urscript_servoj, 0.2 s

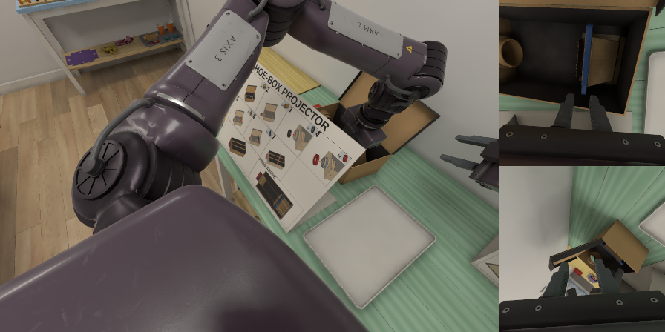R joints 78 29 -70 79 -50 3 17, 655 39 980, 37 72 -58, -73 -16 -66, 40. L joints 113 26 -127 82 -73 16 -54, 571 231 868, 5 17 -98, -27 -95 -18, 23. Torso joints 645. Base. Head 54 54. Camera 100 59 1346, 34 48 -81, 81 -59 0
servoj([1.3629, 0.5091, -1.2215, 1.3860, -0.8644, 0.0479, 0.3014]) # right
rq_move(163) # right
servoj([1.9674, 0.4539, -2.2236, 1.4226, -1.2662, 0.2707, -0.9433]) # left
rq_move(201) # left
set_torso([0.645])
set_base([0.000, 0.000, 0.0000])
set_head([0.9436, 0.9420])

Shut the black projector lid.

servoj([1.3184, 0.4687, -1.1683, 1.3523, -0.8382, 0.0112, 0.5550]) # right
rq_move(175) # right
servoj([2.0257, 0.5248, -2.1892, 1.4638, -1.2735, 0.2930, -0.9476]) # left
set_base([0.000, 0.000, 0.0001])
set_head([0.9418, 0.9413])
